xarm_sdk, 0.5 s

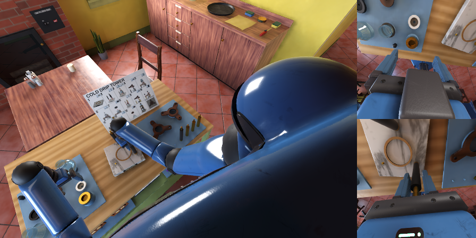R 537 -72 141, 0 0 -100, 8 -100 0, 32. L 502 245 222, 0 0 -100, 0 -100 0, 94. Base. Head -40 56. Camera 85 -45 964, 42 -36 -83, -64 -77 0
right.set_servo_cartesian([537.1, -72.5, 140.7, -179.9, -0.1, 4.5])
right.set_gripper_position(293)
left.set_servo_cartesian([501.7, 244.5, 222.0, 179.9, -0.1, 0.0])
left.set_gripper_position(850)
base.move(0.0, 0.0, 0.0)
head.move(-39.9, 56.4)

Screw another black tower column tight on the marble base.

right.set_servo_cartesian([536.5, -72.2, 140.5, -179.9, -0.1, 1.5])
right.set_gripper_position(4)
left.set_servo_cartesian([501.4, 244.4, 221.9, 179.9, -0.1, 0.0])
base.move(-0.1, 0.2, 0.0)
